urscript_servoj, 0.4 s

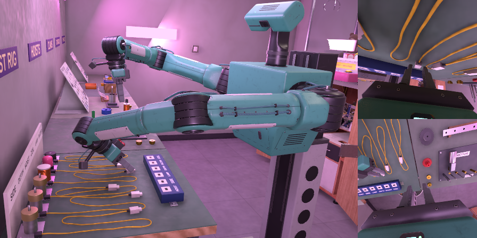R joints 107 56 -92 101 -71 104 -126, 543 -318 226, -14 3 -99, -12 -99 -1, 28. L joints 90 -6 -116 47 -34 95 -124, 564 -100 25, -69 -11 -72, 16 -99 0, 28. Torso joints 589. Base. Camera 811 878 480, -39 -88 -26, -92 39 6
servoj([1.8699, 0.9763, -1.6136, 1.7675, -1.2451, 1.8151, -2.1933]) # right
rq_move(190) # right
servoj([1.5718, -0.1128, -2.0246, 0.8290, -0.5992, 1.6630, -2.1727]) # left
rq_move(191) # left
set_torso([0.589])
set_base([0.000, 0.000, 0.0000])

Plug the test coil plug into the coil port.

servoj([1.5621, -0.1179, -2.0264, 0.8183, -0.6040, 1.6628, -2.1775]) # left
set_base([0.000, 0.000, 0.0004])
